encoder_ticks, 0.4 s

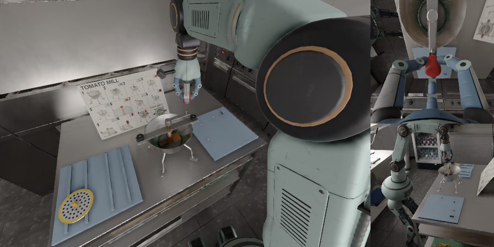R joints -6 11 75 -1 85 26, 476 50 319, -1 0 -100, 94 -33 -1, 20, tips 0 -17 146, 17 10 146, -15 9 146. Torso joints 243. Base. Camera 52 187 632, 67 -20 -71, -29 -96 0
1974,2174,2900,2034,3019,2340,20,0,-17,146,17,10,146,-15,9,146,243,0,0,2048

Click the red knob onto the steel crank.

1978,2175,2908,2040,3011,2337,5,0,-1,138,-6,-3,132,7,-3,133,243,0,0,2048
